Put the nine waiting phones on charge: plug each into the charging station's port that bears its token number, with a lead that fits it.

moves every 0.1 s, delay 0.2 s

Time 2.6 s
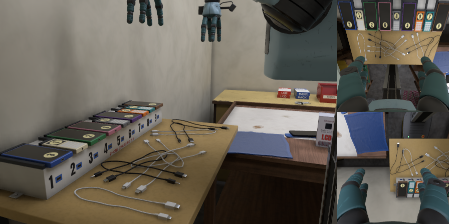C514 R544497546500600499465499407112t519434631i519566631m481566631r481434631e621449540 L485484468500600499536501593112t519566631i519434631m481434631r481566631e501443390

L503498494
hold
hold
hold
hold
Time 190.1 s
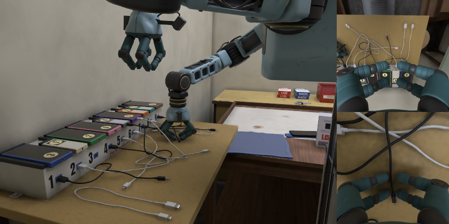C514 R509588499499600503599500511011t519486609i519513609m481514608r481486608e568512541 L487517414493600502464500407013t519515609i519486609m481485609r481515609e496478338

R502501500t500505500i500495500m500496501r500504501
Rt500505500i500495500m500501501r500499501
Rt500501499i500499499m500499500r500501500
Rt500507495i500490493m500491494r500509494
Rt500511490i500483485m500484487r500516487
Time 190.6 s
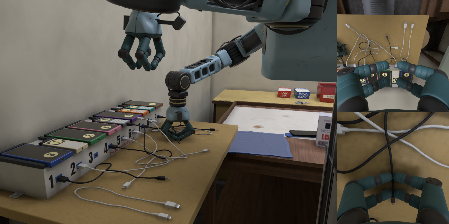C514 R509588498499600503599500511000t519492611i519508610m481510609r481490609e568512541 L487517414493600502464500407013t519515609i519486609m481485609r481515609e496478338

Rt500515486i500479479m500480481r500520481
hold
Rt500512489i500482482m500482483r500518483
R501501500t500511491i500484485m500486488r500514488
Rt500509493i500486488m500488490r500512490
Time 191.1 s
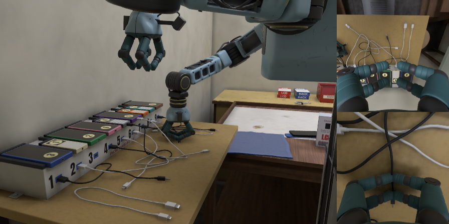C514 R509588498499600503599500511000t519495608i519505608m481505606r481495606e568512541 L487517414493600502464500407013t519515609i519486609m481485609r481515609e496478338

Rt500508495i500489491m500490493r500510493
Rt500506496i500491493m500493495r500507495
Rt500504497i500494495m500495497r500505497
R501499500t500503499i500496498m500498500r500502500
R501496500t500502499i500497498m500499500r500501500
R501489500
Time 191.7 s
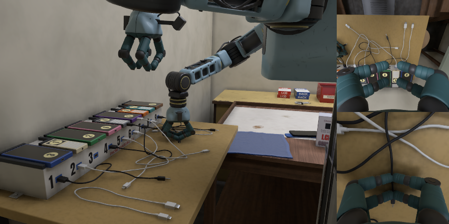C514 R509588498499600503599500511000t519494608i519506608m481506607r481494607e568512541 L487517414493600502464500407013t519515609i519486609m481485609r481515609e496478338

R501483500t500503498i500496497m500498499r500502499
R501480500i500495497m500497499
R501482500t500504497i500494496m500496498r500504498
R501488500m500496497r500504497
Ri500493495m500495496r500505496
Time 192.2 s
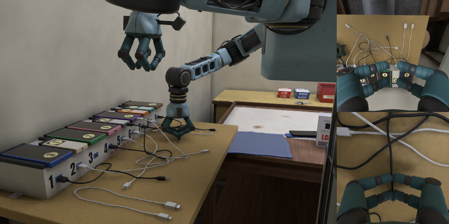C514 R509583498499600503599500510000t519494609i519506609m481507608r481494608e568510542 L487517414493600502464500407013t519515609i519486609m481485609r481515609e496478338

Rt500505497m500494496r500506496
Rt500506496i500492494
Rm500493495r500507495
Rt500506495i500491493r500508494
Ri500490493m500492494
Rt500507495i500490492m500491493r500509493
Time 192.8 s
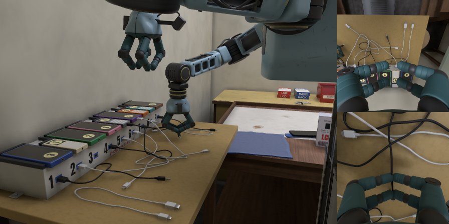C514 R509580499499600503599500511000t519494609i519506609m481506608r481494608e568509543 L487517414493600502464500407013t519515609i519486609m481485609r481515609e496478338

Ri500489492
Rt500508494i500489491m500490492r500510492
Ri500488491
Rt500508493i500488490m500489491r500511491
Ri500487490
Rt500509493i500487489m500488490r500512490
Ri500486488
R501499501500502500500t500510492m500487489r500513489
R501496502499507500500i500485487
R502492505499515500500m500486488r500514488
R503487508499526500500t500510491i500485486m500486487r500515487
R504483511499536500500t500511491i500484486m500485487
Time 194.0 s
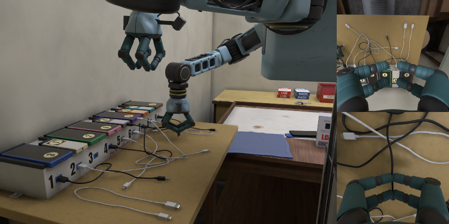C514 R509580499500600503600500506000t519494609i519506609m481506608r481494608e569509543 L487517414493600502464500407013t519515609i519486609m481485609r481515609e496478338

R504480513498543500500t500511490i500484485m500485486r500515486
R503480515498547501500r500516485
R501482516499548501500t500512490i500483484m500484485
R499484516499548500500m500484484r500517484
R497486517500548500500t500512489i500482483m500483484
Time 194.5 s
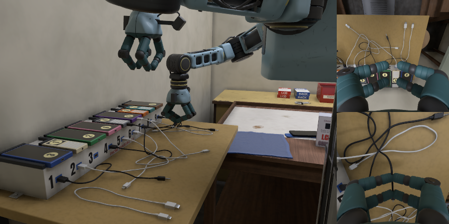C514 R510572504500600500587500451000t519495608i519505608m481506608r481494608e573507546 L487517414493600502464500407013t519515609i519486609m481485609r481515609e496478338

R496487517500548500500i500482482m500483483r500517483
R495488516500548500500t500513488m500482482r500518482e503496503
R495490516499548502500i500482481e504496503
R494492517499547504500e505497503
R492496517500545506500e507499503
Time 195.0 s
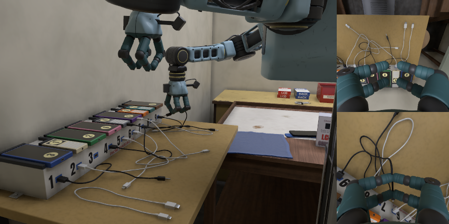C514 R508567511499600500532500405000t519495608i519505608m481506608r481494608e576506547 L487517414493600502464500407013t519515609i519486609m481485609r481515609e496478338

R490500517500541506500
R488504515501534506500
R486507512501523504500
R486508509501513503500i500482482
R489506505
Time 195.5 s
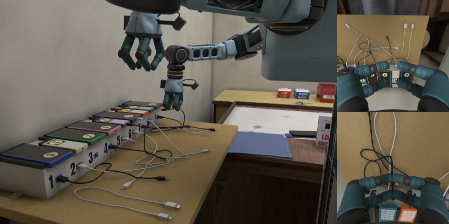C514 R504566519492600502472500404000t519495608i519505608m481506608r481494608e579506548 L487517414493600502464500407013t519515609i519486609m481485609r481515609e496479338

R494504503
R497501501
hold
hold
hold
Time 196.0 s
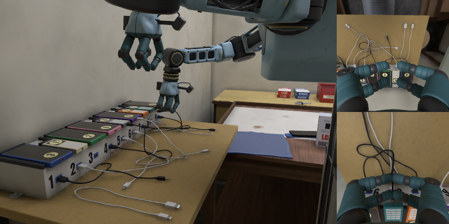C514 R500568521491600503465500406000t519495608i519505608m481506608r481494608e576507547 L487517414493600502464500407013t519515609i519486609m481485609r481515609e496479338

R500500500501500503500
R498500500502500505500
R497500501502500506500
R496500502
R496500501501500503500
R496500501
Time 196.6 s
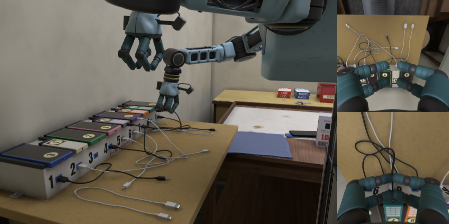C514 R499569521486599505465500406000t519495608i519505608m481506608r481494608e577507547 L487517414493600502464500407013t519515609i519486609m481485609r481515609e496479338

hold
hold
R500499500
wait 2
R499500501
R497500501
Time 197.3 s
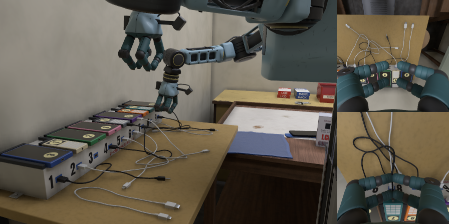C514 R497569522484599506465500406000t519495608i519505608m481506608r481494608e577507547 L487517414493600502464500407013t519515609i519486609m481485609r481515609e496479338

R495500502
R493499502
R492500503
R492499503500501500500
R492499503
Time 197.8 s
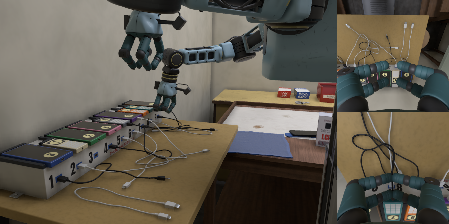C514 R496569522484599506465500406000t519495608i519505608m481506608r481494608e576508546 L487517414493600502464500407013t519515609i519486609m481485609r481515609e496479338

R492499503
R494500503
R495499503500500500500
hold
hold
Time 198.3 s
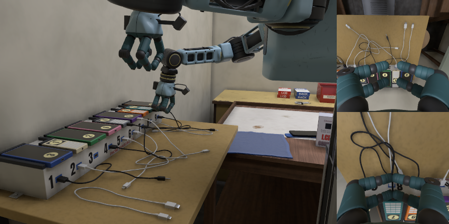C514 R495569523484599506464500407000t519495608i519505608m481506608r481494608e574508546 L487517414493600502464500407013t519515609i519486609m481485609r481515609e496479338

hold
R497499502t500512489 L499503500500494500500
R498499501t500506493i500489489m500489489r500511489 L501507499500487500500
R500499500t500493499i500505498m500504497r500496497 L503513499500475499500
R501499500t500486501i500517501m500515501r500485501 L506518498500465499500
R502499500t500486501i500519502m500518502r500482502 L508522497501456498500
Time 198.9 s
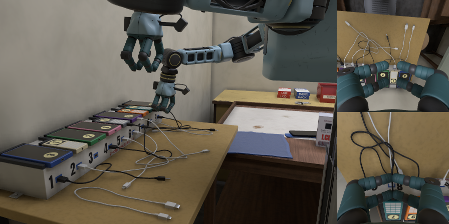C514 R495569523484599506464500407000t519494608i519505608m481506608r481494608e574508546 L487518413493600502473500404013t519515609i519486609m481485609r481515609e496479338

R503499499t500486501i500517502m500517503r500482503 L508524496501452498500
R504497498500500499500t500493500i500507500m500508501r500492501 L508524496501451499500
R505493498499500498500i500502500m500502500r500498500 L507524495501450499500
R506486498498500496500i500499500 L505524495501450499500e503507495
R508478497498500495500t500505500i500495500m500495500r500505500 L503524494501450499500e504506494
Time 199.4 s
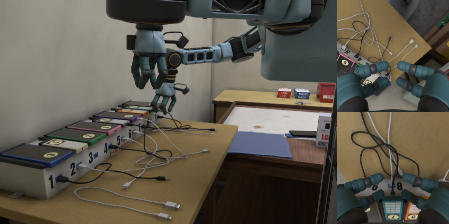C514 R495568523485599506464500407032t519476609i519524609m481524609r481476609e575508546 L490528412495600498538500408013t519515609i519486609m481485609r481515609e497482337

R514466492498500494500 L503525494502450499500e505507495
R521456488498500495500i500495500m500495500r500505500 L502524493502450499500e506506493
R529446483t500505500i500495500m500495500r500505500 L502524492502450499500
R535440481i500495500m500495500r500505500 L501524490502450500500
R538436479500500498500t500501500i500498499m500498499r500502499 L501524489502450500500
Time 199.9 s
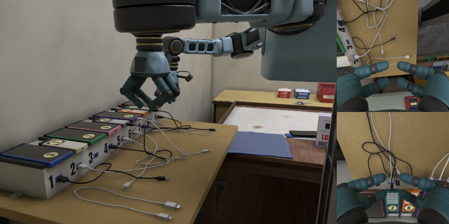C514 R501556520491600503464500407022t519481609i519519609m481519609r481481609e575504548 L491539410499600498591500459013t519515609i519486609m481485609r481515609e498485335

R538436479t500505497i500492495m500492495r500508495 L501524488502450501500
R536437479t500502500i500497499m500497499r500503499e502476506 L501524487502451501500
R534441481t500505498i500494497m500494497r500507497e500470505 L500524486502451501500
R528452485t500499502i500502503m500502503r500498503e501470505 L501524484502450501500
R521466489e502475504 L502525483502450501500
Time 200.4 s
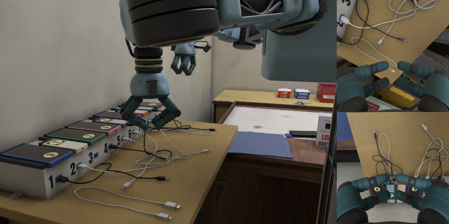C514 R516529510492600503464500407009t519487608i519512606m481512606r481488606e580496552 L491549405500600500595500532013t519515609i519486609m481485609r481515609e503488330

R513481494e500484501 L504526483501453501500
R506491497 L505529482501458502500
L507534482500469501500
Ri500501500m500501500 L508539482500480501500
L508537484500490501500
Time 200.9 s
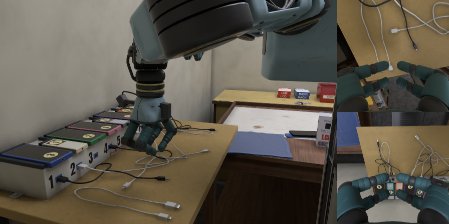C514 R522517507493600503464500407012t519486609i519514609m481514609r481486609e581486553 L492563397498600501549500587013t519515609i519486609m481485609r481515609e510490324

L507531488
L504519492
L502510496
hold
L501500500
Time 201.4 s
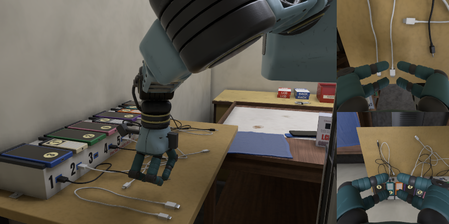C514 R522517507493600503464500407013t519486609i519515609m481515609r481486609e581486553 L494575392497600501540500591013t519515609i519486609m481485609r481515609e512492322

hold
hold
L501505500
L501511500500499500500
L501520500500498500500
L501525499
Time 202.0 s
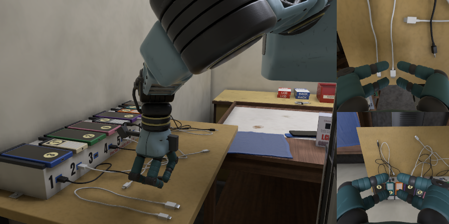C514 R522517507493600503464500407013t519486609i519515609m481515609r481486609e581486553 L494576392497600501541500591013t519515609i519486609m481485609r481515609e512492322

L501525499500498500500
L501522499
L501515500
L501509500
L501504500
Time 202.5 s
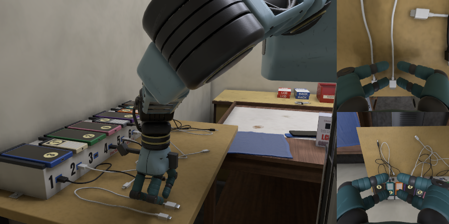C514 R522517507493600503464500407013t519486609i519515609m481515609r481486609e581486553 L493586392497600501538500592013t519515609i519486609m481485609r481515609e510496325

hold
hold
Lt500495500i500505500m500505500r500495500
hold
L501500500t500495500i500505500m500505500r500495500
Lt500495500i500505500m500505500r500495500
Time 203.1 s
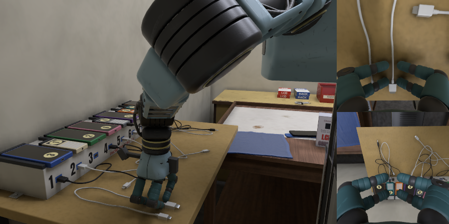C514 R522517507493600503464500407013t519486609i519515609m481515609r481486609e581486553 L494588392497600501538500592012t519514609i519486609m481486609r481514609e510497325

Lt500495500i500505500m500505500r500495500
Lt500495500i500505500m500505500r500495500
Lt500498499i500503498m500503498r500497498
Lt500497498i500505497m500505497r500495497
Lm500506496r500495496
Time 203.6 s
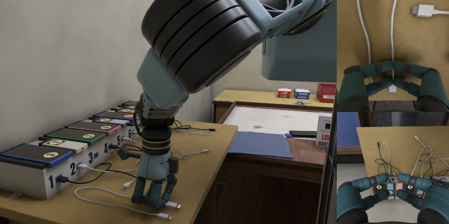C514 R522517507493600503464500407013t519486609i519515609m481515609r481486609e581486553 L494588392497600501538500592000t519506609i519493609m481493610r481507610e510497325

Lt500497498m500505497r500495497
L501501500
hold
L501500500
L500498499
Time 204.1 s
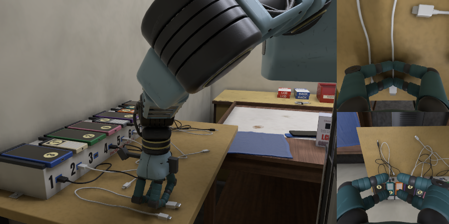C514 R522517507493600503464500407013t519486609i519515609m481515609r481486609e581486553 L494588392497600501538500592000t519506609i519494609m481494609r481506609e510497325

L500495499
L501488500
L501482500
L501480500
L501483500
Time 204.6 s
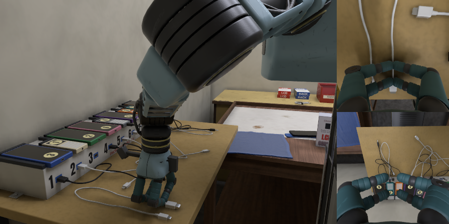C514 R522517507493600503464500407013t519486609i519515609m481515609r481486609e581486553 L493586392497600501538500592000t519506609i519494609m481494609r481506609e510497325

L501489500
L501494500
hold
hold
hold
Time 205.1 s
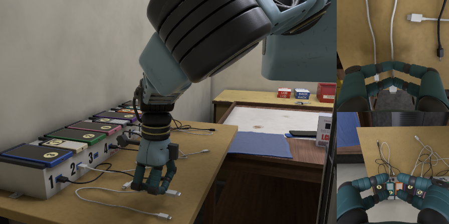C514 R522517507493600503464500407013t519486609i519515609m481515609r481486609e581486553 L494580392497600501538500592000t519506609i519494609m481494609r481506609e512494323

L500499499500505500500
L498499499500512500500
L496498499500524500500e498495500
L495497498500534500500
L494496497501542500500
L494495496501546500500
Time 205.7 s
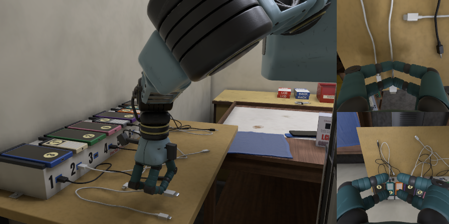C514 R522517507493600503464500407013t519486609i519515609m481515609r481486609e581486553 L493580392497600501550500587000t519506609i519494609m481494609r481506609e511494323

L494495495500548500500
L495495494500549501500
L494496494500549501500
L494496494500549500500
L492496495500549500500
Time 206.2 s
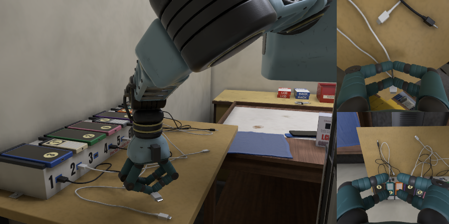C514 R522517507493600503464500407013t519486609i519515609m481515609r481486609e581486553 L490578390499600503593500537000t519506609i519494609m481494609r481506609e512492322

L489496496500549500500
L487497497501548500500
L486497498501548500500
L484497497501549500500
L483496497500549500500e492498505
